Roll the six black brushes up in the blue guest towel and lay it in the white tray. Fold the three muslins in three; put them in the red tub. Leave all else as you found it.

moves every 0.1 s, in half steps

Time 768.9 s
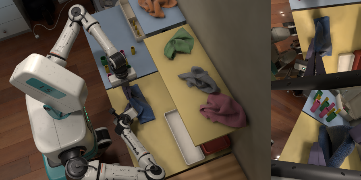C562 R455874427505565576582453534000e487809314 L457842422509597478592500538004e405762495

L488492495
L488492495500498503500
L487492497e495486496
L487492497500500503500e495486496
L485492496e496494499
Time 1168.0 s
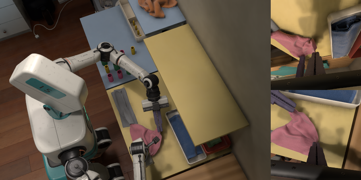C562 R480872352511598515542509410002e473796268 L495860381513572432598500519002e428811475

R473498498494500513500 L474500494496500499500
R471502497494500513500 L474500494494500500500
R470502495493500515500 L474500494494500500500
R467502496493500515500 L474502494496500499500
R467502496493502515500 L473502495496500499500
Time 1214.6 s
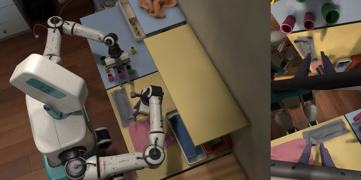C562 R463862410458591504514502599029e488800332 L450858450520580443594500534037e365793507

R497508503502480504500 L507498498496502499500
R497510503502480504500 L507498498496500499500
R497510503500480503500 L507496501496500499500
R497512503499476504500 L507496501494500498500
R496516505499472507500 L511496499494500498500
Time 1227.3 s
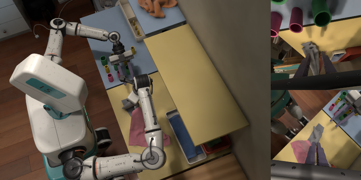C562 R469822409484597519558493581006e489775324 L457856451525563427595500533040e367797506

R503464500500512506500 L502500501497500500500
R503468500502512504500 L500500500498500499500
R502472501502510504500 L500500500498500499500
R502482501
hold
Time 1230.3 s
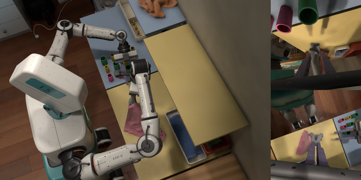C562 R467807410483598508513495599006e486767335 L460855449516557420598501520037e375800506

R499496502500480497500e492474501 L504498498498504499500
R499496502500480497500 L501498498498504499500
R499496502501482496500 L503498497497504500500
R499496502501482496500 L504498498497504500500
R499496502500480497500 L504498498498504499500
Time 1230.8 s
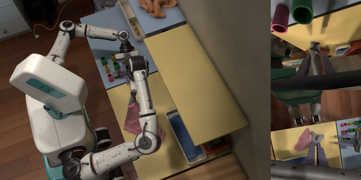C562 R466806410485599505494494600006e484764336 L460854449513555418599501516037e378801505

R499496502500480497500e493484505 L504498498498504499500
R499498502500482497500e491474498 L503498497497506500500
R500496500501482496500 L501498498
R499496502503482497500 L503498500500504500500
R499496502501480498500 L504498498498504499500
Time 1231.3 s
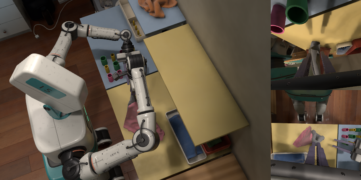C562 R466805411487599503476494597006e483760337 L461854448509554416599501512037e381802505

R499496502501476496500 L505498497497506500500
R500496503502470494500e495494509 L505498497497508500500
R500496503502468494500e492484504 L505496497496508499500
R500498503502470494500e492478501 L505496497496506499497
R500498503501474496500 L504498498498506499500
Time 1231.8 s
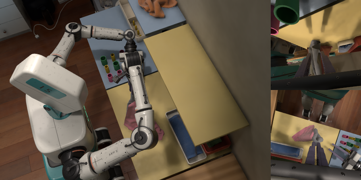C562 R466805411491600502453494588006e481758339 L463853448505551414600501506037e386804504

R499498502503476497500 L504498498498506499500
R500500500503478497500
R502500501503482497500 L503498497497504500500
hold
R500500500500498500495
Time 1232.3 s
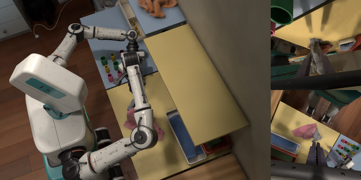C562 R466804412494600502436494577003e481758339 L463852447501550413600500501034e389805503

hold
hold
hold
hold
hold
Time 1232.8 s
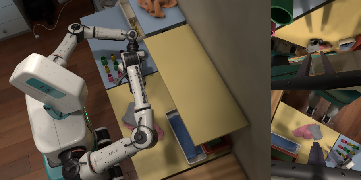C562 R466804412494600502436494577000e481758339 L463852447501550413600500501034e389805503

hold
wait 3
R500500500502502501500 L500500500503500500500
R500502500502504501500 L503502500
R500504497502506501500 L503502500504498501500
R501504496500510500510 L503504500506498500500
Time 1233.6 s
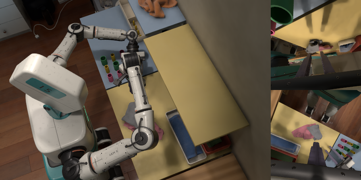C562 R466805411493600503439493579000e482758338 L464853447502552415600501502034e389804503

R500506494499516502507 L503502500506498500500
R500508494499520502500 L503504500507498501500
R499510492496522502500 L502504501510498501500
R501510490496526502500 L503502500508498499500
R501512490497530503500 L503504500508498499500
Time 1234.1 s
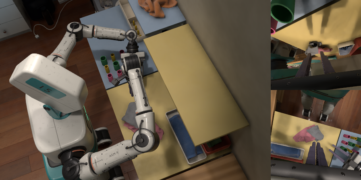C562 R466807409492600502458495590004e483759336 L465854447503558419600500504034e388803503

R501514490497532503506 L503504500507498501500
R499512492496528502500e501496490 L503504500507498501500
R499510492497524500500e501494490
R499508492499522502500e502498488 L500502500504500501500
R501508493499520502508e502500491 L502502501504498501500
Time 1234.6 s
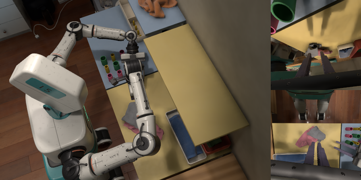C562 R466810407491600502481496598012e483759333 L465855447504563422600501505034e388802504

R500508494497520503500e501500493 L503502500506498500500
R498510493497522503500 L502502501
R499510492499524502500 L502502501504500501500
R499510492499524502500 L502502501504500501500
R499510492496524502500 L501502498503500500500
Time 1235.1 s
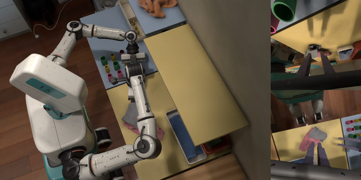C562 R466813405489599503503498600012e484759330 L465855447504566425600501506034e388801504

R499512492496524502503 L501502498503498500500
R499512492497526503500 L502502501506498500500
R501512490499526502505
R501512490499526502500 L500500500503500500500
R499512492497526503500e500496487 L501500498503500500500
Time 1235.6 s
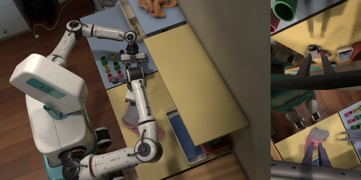C562 R465816402488599503527500596017e485760327 L466855447505568427600500507034e388800504

R499512492497528503500 L503502500503498500500
R501512490496528502500 L502502501503498500500
R501514490497528503500
R501516490497528503503 L500500500503500500500
R501516490497528503500 L501502498
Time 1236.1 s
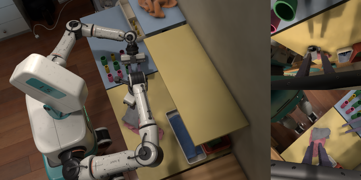C562 R466820400486599504552504585017e485760323 L466856447506570429600500508034e388800504

R499514492497530503504 L501502498502500501500
R501514490497530503500
R500514487496530502500e499494486
R499516489496530502500e499494486
R498516490497530503500e500498484
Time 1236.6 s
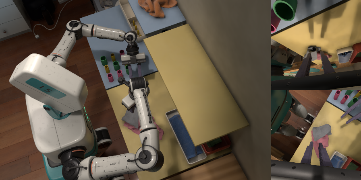C562 R465824397485599505574508567021e486760319 L466856447505570429600500508034e388800504

R501516490497530503500 L500500500
R500516487497530503500
R500518487497530503500
R502518486496532505503
R502518486496532505500
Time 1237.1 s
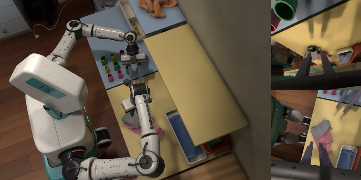C562 R466829393484598507590512542021e486761315 L466856447505570429600500508034e388800504

R502518486496530505500
R500518487498530506500
R500518487498530506500e498500480
R502520486496530505500
R502518486498530506500
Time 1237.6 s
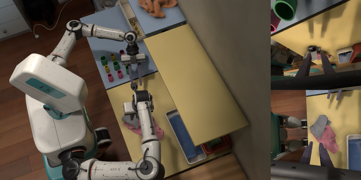C562 R466834390481598509597517514024e486762310 L466856447505570429600500508034e388800504

R502520486498532506500
R500520487498532506503
R499518489499530507500
R499518489499528507500
R502518488499528507500e497502479
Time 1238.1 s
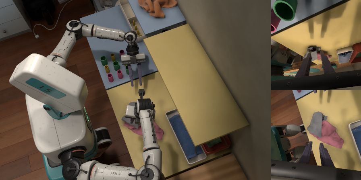C562 R466839386478597514596524485027e486765303 L466856447505570429600500508034e388800504

R501518490499530507500
R499518492499530507500
R499518492499528507500
R499518492500528506500
R498516493502528507500
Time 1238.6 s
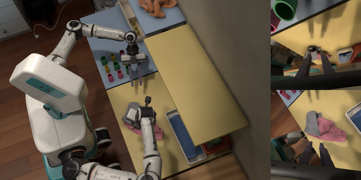C562 R466844384477595520587530460027e485766297 L466856447505570429600500508034e388800504

R498516496502526507500
R500516497502526507500
R498514499502526507500
R497514497502526507500
R497514497503524505500e493502481
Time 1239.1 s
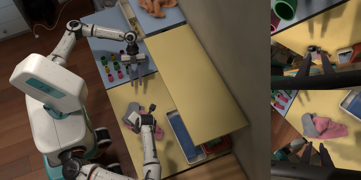C562 R465848383476593528572536440027e484769292 L466856447505570429600500508034e388800504

R498514499503524505500
R498512499503524505500
R498512499503524505500
R498514499503524505500
R497512500506522505500
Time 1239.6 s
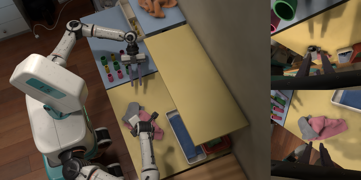C562 R465852383479591536555542427027e483771287 L466856447505570429600500508034e388800504

R496512499506522505500
R497512497505522504500
R500510500505520504500
R497510500505518504500
R498512499505518504500e495502488
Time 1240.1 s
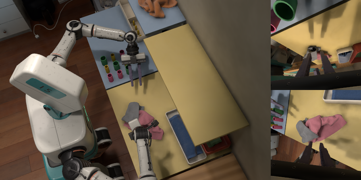C562 R464855383483588543540547421027e481773282 L466856447505570429600500508034e388800504

R498510499505520504500
R500512500507526504500
R497516500509530505500
R497516500509530505500
R497514500510528503500
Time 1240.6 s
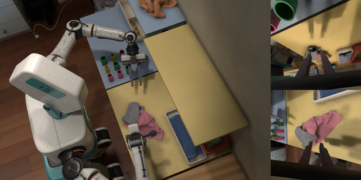C562 R464859383492584554515554417027e479776277 L466856447505570429600500508034e388800504

R496512502510524503500
R497512500509522502500
R500510500506520502500
R499508502504516501500
R499506502504512501500
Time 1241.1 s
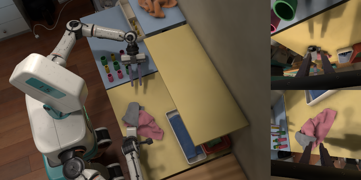C562 R463862383501580560499560420027e477783273 L466856447505570429600500508034e388800504

R499504502504510501500
R500502500503506500500e498502499
Re500498500
hold
hold
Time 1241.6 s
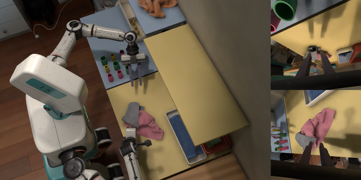C562 R463862383503579561496561421027e476785272 L466856447505570429600500508034e388800504

R500500500500502500500
R500502500
hold
hold
hold
R500502503
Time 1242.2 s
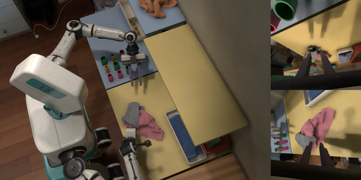C562 R463862383503579561496561421027e476785272 L466856447505570429600500508034e388800504

R499504504503500500503
R498506506
R496508507506498500500
R495512512506496500500
R496514515506498500500
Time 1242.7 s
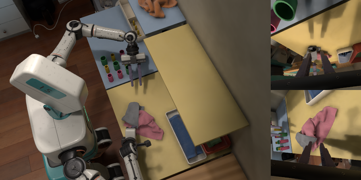C562 R462865385502576564497564424030e477788273 L466856447505570429600500508034e388800504

R496516517508498499500
R496518517510498501500
R496518517510498501500
R497518519508498499500
R499518520508500499500
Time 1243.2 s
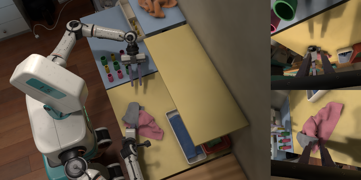C562 R461870390501571571498571429030e477795274 L466856447505570429600500508034e388800504

R500518518508500499500
R501512517506500500500
R501504517503500500500
R501500517
R500500516
